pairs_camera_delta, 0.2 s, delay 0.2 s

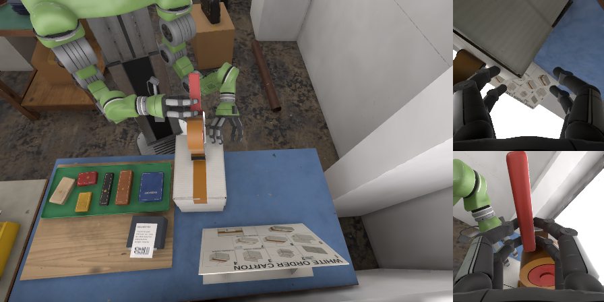R -104 -149 692, 100 -1 7, 7 40 -91, 15, tips 18 -18 146, 18 13 146, -18 16 146, -18 -15 146. L 2 -45 850, -1 99 14, 75 -9 66, 87, tips 19 48 147, 18 -54 146, -18 -48 147, -18 48 147. Base. Camera 1713, 5 -47 -88

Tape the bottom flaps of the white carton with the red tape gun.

R: position x=-3 y=-38 z=+33 rotation rx=-4.0 ry=+0.0 rz=-0.6 grip=-15 thumb thumb_x=+0 thumb_y=+29 thumb_z=-15 index index_x=-2 index_y=-36 index_z=-22 middle middle_x=-2 middle_y=-45 middle_z=-32 ring ring_x=-2 ring_y=+37 ring_z=-21 | L: position x=+0 y=+3 z=+4 rotation rx=+0.8 ry=+0.7 rz=-0.2 grip=-15 thumb thumb_x=+1 thumb_y=+0 thumb_z=+0 index index_x=+0 index_y=+12 index_z=+1 middle middle_x=+0 middle_y=+0 middle_z=+0 ring ring_x=+0 ring_y=+0 ring_z=+0 | base forward=+0 left=+0 turn_left=+0.0
